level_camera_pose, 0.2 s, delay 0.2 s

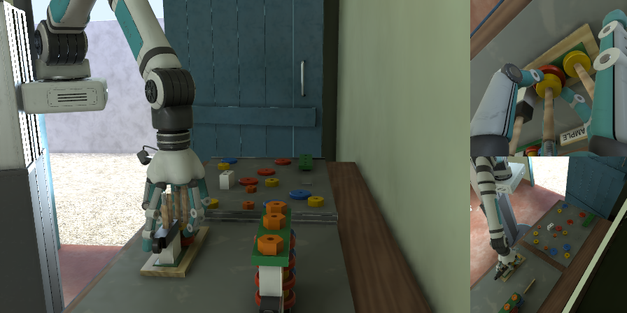R -114 300 769, 0 100 0, 99 0 -14, 35, tips 0 -25 146, 99 -33 140, 15 21 147, -15 20 147, -90 -29 144. Base. Camera 358, -1 22 98, 100 3 0
R472575442500600500599500486035t500500500i500500500m500500500r500500500l500500500 B500500500

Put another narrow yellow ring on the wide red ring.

R471569442500600500599500486038t500498500i501500499m501502500r499501500l498499499
